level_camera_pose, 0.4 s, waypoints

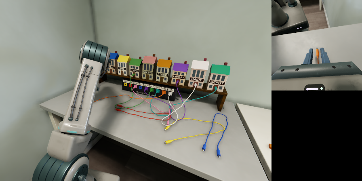R -312 376 660, -32 77 -56, -87 0 49, 24. Base. Camera 430, 0 43 90, 100 -1 0
R422594415468577444413500549024 B500500500

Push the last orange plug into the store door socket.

R422603415469577444413500549024
